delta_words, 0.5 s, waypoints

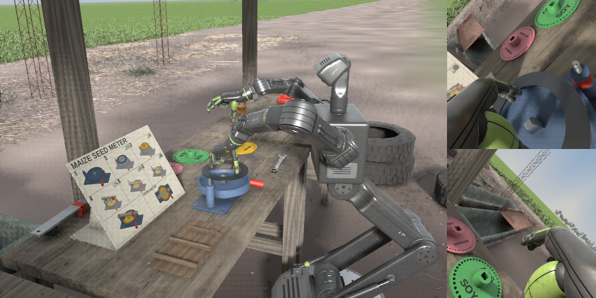R -24 502 1795, -47 88 8, -88 -47 -3, 96, tips 15 -12 123, 23 106 124, 6 106 125, -10 40 66, -21 39 60. L -5 606 1414, 0 100 1, 81 1 -59, 94, tips 16 3 126, 24 -106 124, 6 -105 126, -10 -40 66, -21 -39 60. Base. Camera 714, -1 35 94, 100 2 0

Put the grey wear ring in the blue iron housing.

R right 0 tipaway 0t500500500i500500500m500500500r500500501l500500500 L left 2 down 6 near 1 open 2t503539480i502492497m496467487r499500500l500500500
